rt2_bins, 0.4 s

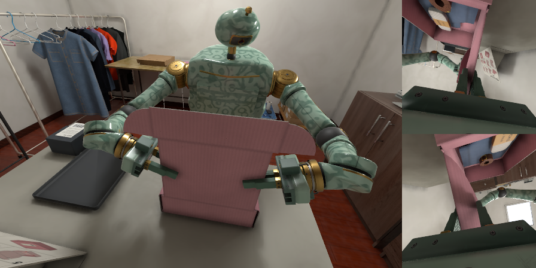R 646 -96 930, 0 94 -34, -100 0 0, 34. L 653 91 934, 1 -94 -34, 100 1 1, 8. Base. Camera 981 24 1266, -83 -14 -54, -19 98 4

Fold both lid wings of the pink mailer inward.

0 134 135 128 130 128 128 227 128 128 128 128 128 128 244 128 128 128
